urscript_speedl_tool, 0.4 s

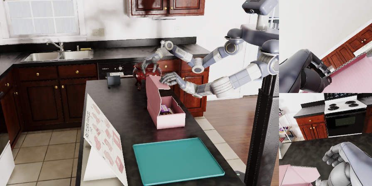R 54 509 1667, -9 70 -71, -99 0 13, 45, tips 15 16 124, 21 77 125, 4 76 126, -13 77 121, -27 80 109. L 124 511 1457, -97 18 -13, 18 98 2, 0, tips 15 -39 124, 21 -51 126, 3 -52 125, -13 -51 122, -27 -51 109. Base. Camera 750, -1 37 93, 100 2 0

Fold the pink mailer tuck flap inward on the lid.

speedl(in_tool([0.000, 0.000, 0.000, 0.00, 0.00, 0.00]), a=5) # right
rq_move(134) # right
set_thumb([0.000, 0.000, 0.000]) # right
set_index([0.000, 0.000, 0.000]) # right
set_middle([0.000, 0.000, 0.000]) # right
set_ring([0.000, 0.000, 0.000]) # right
set_little([0.000, 0.000, 0.000]) # right
speedl(in_tool([0.001, 0.030, 0.017, 0.39, 0.01, 0.00]), a=5) # left
rq_move(255) # left
set_thumb([0.000, 0.000, 0.000]) # left
set_index([0.000, 0.000, 0.000]) # left
set_middle([0.000, 0.000, 0.000]) # left
set_ring([0.000, 0.000, 0.000]) # left
set_little([0.000, 0.000, 0.000]) # left
set_base([0.000, 0.000, 0.000])
